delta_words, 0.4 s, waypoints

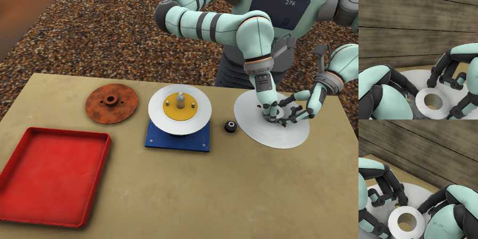R 248 426 317, 41 91 -3, -10 2 -99, 21, tips 5 17 104, 13 63 105, 5 38 53. L 274 429 316, -78 63 8, 8 -3 100, 19, tips 8 -18 104, 12 -62 104, 5 -38 53. Base. Camera 638, 2 83 56, 100 -3 0

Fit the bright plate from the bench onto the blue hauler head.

R left 50 up 23 away 53 tipaway 1 ccw 11 close 15t511537486i504464485m500500501 L left 59 up 24 away 56 ccw 10 tipleft 1 close 15t508466486i507536485m500500500 B500500500
